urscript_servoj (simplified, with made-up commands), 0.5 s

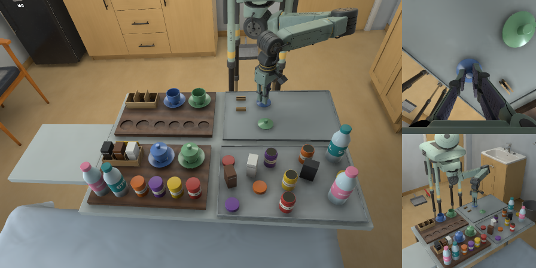R joints -73 101 76 126 73 95 -109, 591 50 43, 0 0 -100, 80 -60 0, 14. Torso joints 553. Base. Camera 1445 16 804, -63 -19 -76, -18 98 -10
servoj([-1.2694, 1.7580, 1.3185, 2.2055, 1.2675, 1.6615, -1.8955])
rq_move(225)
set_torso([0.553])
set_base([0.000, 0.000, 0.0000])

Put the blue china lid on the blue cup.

servoj([-1.2736, 1.7739, 1.2831, 2.1949, 1.2383, 1.6746, -1.8910])
rq_move(234)
set_base([0.000, 0.000, 0.0001])
